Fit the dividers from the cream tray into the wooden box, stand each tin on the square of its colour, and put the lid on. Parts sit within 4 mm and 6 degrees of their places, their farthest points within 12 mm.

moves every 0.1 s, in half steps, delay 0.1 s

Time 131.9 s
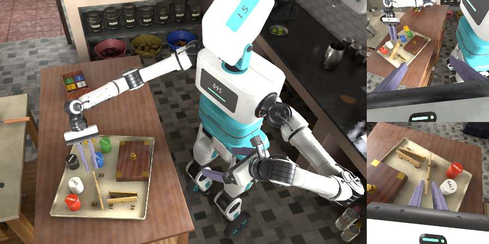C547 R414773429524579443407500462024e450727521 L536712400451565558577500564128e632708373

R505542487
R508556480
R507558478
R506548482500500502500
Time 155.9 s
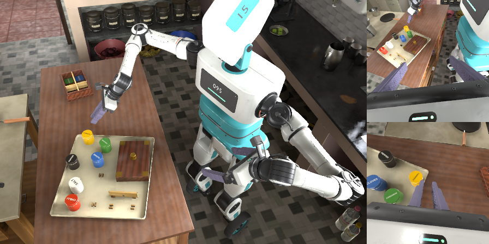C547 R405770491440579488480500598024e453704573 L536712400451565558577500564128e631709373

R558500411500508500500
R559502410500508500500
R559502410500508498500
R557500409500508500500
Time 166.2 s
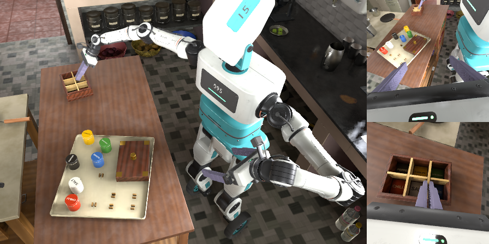C547 R358785589446580474456500590005e462707586 L536712400451565558577500564128e632708373

R500504500
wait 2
R500504500500500500540
R500504500500500500540
R500504500500500500540
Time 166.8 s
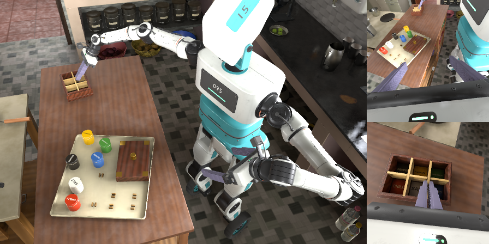C547 R358785589446580473456500590005e462707586 L536712400451565558577500564128e632708373

R500504500500500500540
R500500500500500502534
hold
R500496500500500500500
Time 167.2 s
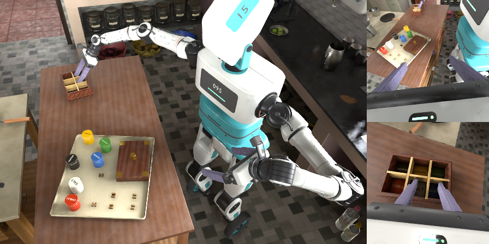C547 R358786589446580474456500590066e463707587 L536712400451565558577500564128e632708373

R500476500
R501452496
R506434474498498500500
R513430448498496500500
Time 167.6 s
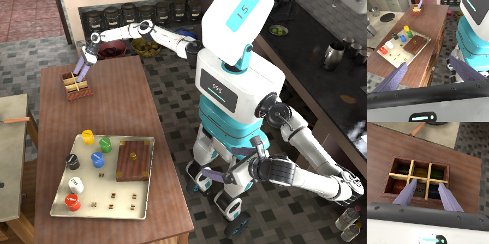C547 R358779588446580474456500590066e466703591 L536712400451565558577500564128e632708373

R517450422500496500500
R521474403500494502500
R523492394498494502500
R523498394498494502500
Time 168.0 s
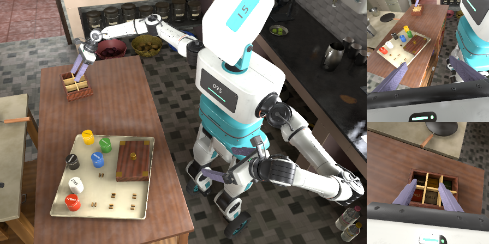C547 R362770573446579472453499588066e472701596 L536712400451565558577500564128e632708373

R525500394498494500500
R524502392498494500500
R524502392498494500500
R525500394498494500500
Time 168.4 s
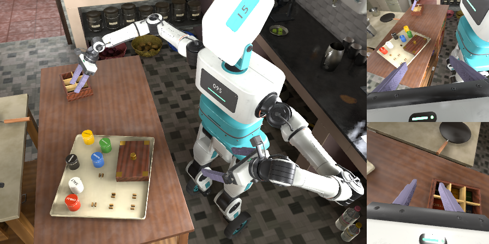C547 R367769546446578468449499586066e471701596 L536712400451565558577500564128e632708373

R525500394498494500500
R523500394498494502500
R523500392498494502500e471498472
R525500394498494500500e468494466 Le500500498
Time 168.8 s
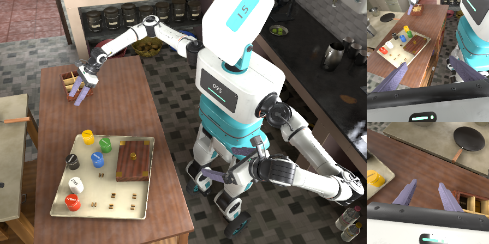C547 R372769525446577466446499584066e468702592 L536712400451565558577500564128e632708373

R525500394498494500500
R521498395498494502500
R525502394498494500500
R525500394498494500500
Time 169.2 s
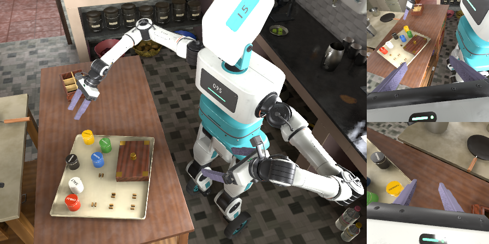C547 R377769502447576463442499581066e460701584 L536712400451565558577500564128e632708373

R523498394498494502500e462496441
R523500394498494502500e465496436
R523498394498494502500e467498429
R523500394498494500500
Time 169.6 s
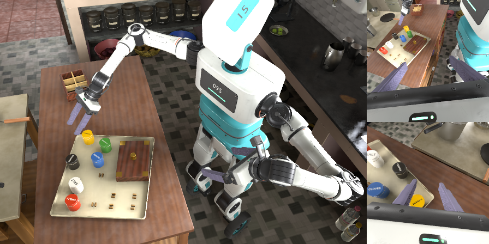C547 R383769475448575459438500578066e450701566 L536712400451565558577500564128e631709373

R525500394498494500500
R525500394498494502500
R523500396497494503500
R523498396497494503500e487500417
